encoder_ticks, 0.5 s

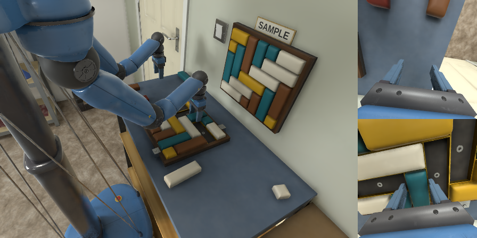R joints -24 31 70 0 -101 23, 573 4 41, 0 0 -100, -2 100 0, 58. L joints 23 24 89 0 -114 -23, 533 408 89, 0 0 -100, 0 100 0, 69. Torso joints 844. Base. Camera 99 -677 741, 36 66 -66, 89 -45 4
1773,2397,2847,2047,903,2312,58,2312,2325,3065,2050,756,1784,69,844,0,0,2048

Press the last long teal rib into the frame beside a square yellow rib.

1773,2398,2847,2048,902,2311,58,2312,2324,3064,2050,757,1785,69,845,-1,0,2048
